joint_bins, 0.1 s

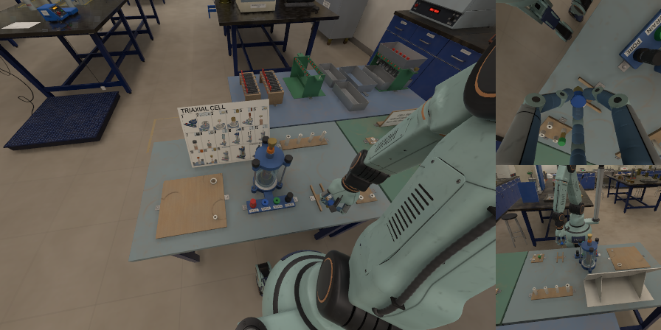R joints 34 13 144 10 19 -50, 231 -162 103, 0 0 -100, 99 13 0, 18, tips 0 -17 146, 14 8 146, -16 8 146. Torso joints 304. Base. Camera 41 198 718, 56 -9 -82, -16 -99 0

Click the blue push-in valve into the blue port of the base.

112 124 131 124 127 149 6 128 128 128 128 128 128 128 128 128 128 128 128 128
